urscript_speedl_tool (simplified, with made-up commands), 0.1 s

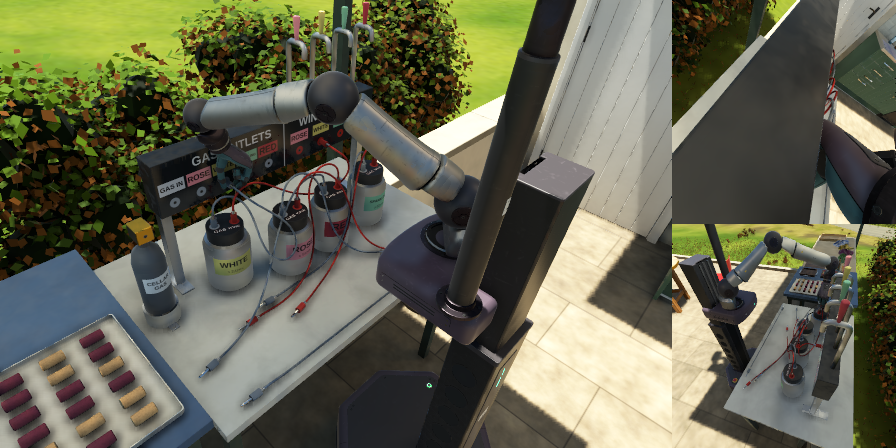R -250 687 1025, -20 98 -9, 77 21 60, 24, tips 15 27 124, 24 66 125, 6 66 125, -10 40 65, -21 40 59. Base. Camera 993, 3 62 78, 100 -5 0

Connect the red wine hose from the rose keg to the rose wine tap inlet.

speedl(in_tool([-0.008, 0.001, -0.016, 0.00, 0.00, 0.00]), a=5)
rq_move(197)
set_thumb([0.004, 0.033, -0.005])
set_index([-0.007, -0.021, -0.005])
set_middle([-0.001, -0.014, -0.006])
set_ring([0.000, 0.000, 0.000])
set_little([0.000, 0.000, 0.000])
set_base([0.000, 0.000, 0.00])
